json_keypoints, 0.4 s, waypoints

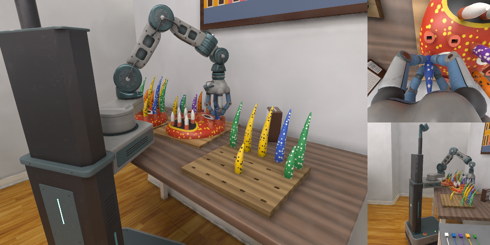R 447 -292 908, 3 1 -100, 91 42 3, 21, tips 0 -20 156, 20 0 158, 0 20 157, -20 0 158. Base. Camera -567 -506 1203, 88 34 -32, 35 -94 -3
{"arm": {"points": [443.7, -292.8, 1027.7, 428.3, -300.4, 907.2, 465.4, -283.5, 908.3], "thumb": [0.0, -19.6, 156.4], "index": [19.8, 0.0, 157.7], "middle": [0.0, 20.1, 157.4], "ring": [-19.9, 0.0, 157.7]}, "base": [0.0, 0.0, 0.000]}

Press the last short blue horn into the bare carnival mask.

{"arm": {"points": [447.2, -292.0, 1053.3, 425.3, -302.3, 933.1, 470.9, -281.5, 933.5], "thumb": [0.0, -24.7, 156.4], "index": [25.9, 0.0, 157.7], "middle": [0.0, 25.1, 157.4], "ring": [-26.1, 0.0, 157.7]}}
